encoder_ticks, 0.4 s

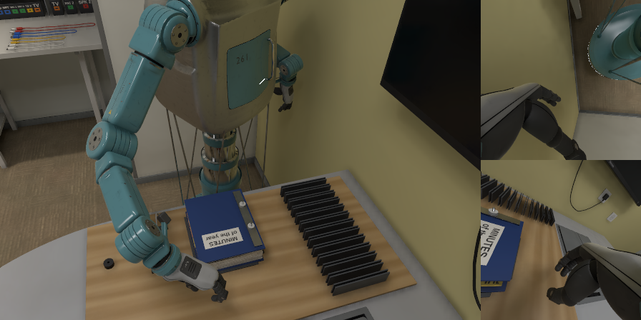R joints 3 44 18 75 75 -67 -49, 410 -508 831, -2 12 -99, 93 36 3, 34, tips 15 23 124, 24 72 125, 6 72 125. L joints -47 16 0 134 -4 -100 17, 15 318 785, -80 14 -59, -60 -29 75, 96, tips 15 12 123, 21 -106 124, 4 -106 125. Torso joints 355. Base. Camera 728 -795 1592, -47 59 -66, 77 63 2
2086,2553,2248,2905,2905,1283,1494,34,15,23,124,24,72,125,6,72,125,1511,2225,2051,3577,2005,907,2245,96,15,12,123,21,-106,124,4,-106,125,355,0,0,2048

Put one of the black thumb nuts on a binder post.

2189,2577,2235,2678,2890,1341,1378,33,15,22,124,24,71,125,7,71,125,1511,2225,2050,3576,2005,907,2245,96,15,12,123,21,-106,124,4,-106,125,355,0,0,2048
